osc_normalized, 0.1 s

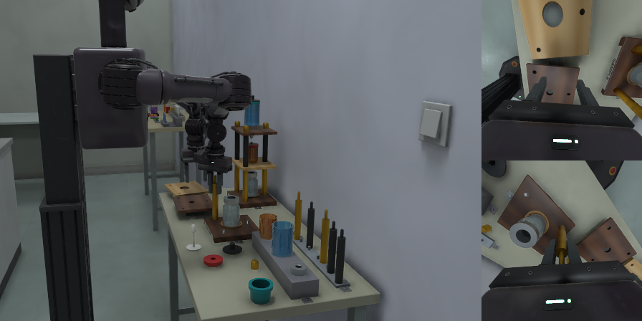R 371 120 131, 0 0 -100, -77 64 0, 20. L 342 346 112, 0 0 -100, 100 1 0, 61. Base. Camera 56 -1367 602, 26 94 -23, 97 -26 1

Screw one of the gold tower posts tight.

[0.002, 0.001, -0.002, -0.001, 0.000, -0.143, 0.74, 0.000, 0.000, 0.000, 0.000, 0.000, 0.000, -0.10, 0.000, 0.000, 0.000]
